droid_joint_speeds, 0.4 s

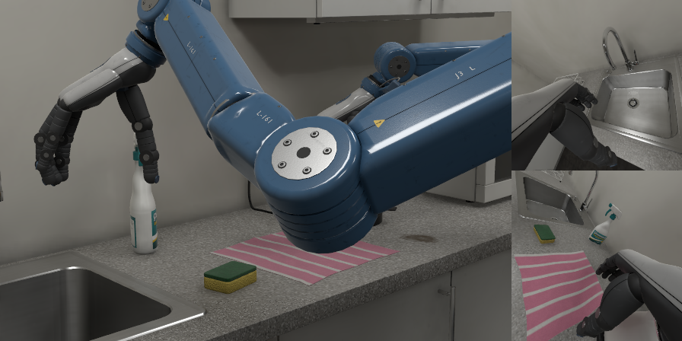R joints -63 58 55 126 62 -53 15, 441 -623 167, 0 0 -100, 100 -6 0, 125, tips 21 -7 177, 30 139 178, 6 140 178, -18 141 173, -40 141 149. L joints 61 12 -53 92 28 -96 50, 818 -45 291, 0 0 -100, -100 6 0, 125, tips 22 6 177, 30 -139 178, 6 -140 178, -18 -141 173, -40 -141 149. Torso joints 569. Camera 500 1151 537, 7 -98 -20, -100 -7 -2

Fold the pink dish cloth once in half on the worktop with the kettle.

[0.24, -0.10, -0.18, 0.06, -0.33, -0.20, 0.37, 0.31, 0.000, 0.034, 0.001, 0.000, -0.035, 0.000, 0.000, -0.034, 0.000, 0.000, -0.035, 0.000, 0.001, -0.025, 0.009, -0.05, -0.20, -0.15, 0.03, 0.02, 0.10, -0.02, 0.31, 0.000, -0.034, 0.001, 0.000, 0.035, 0.000, 0.000, 0.034, 0.000, 0.000, 0.036, 0.000, 0.002, 0.025, 0.009, -0.001]
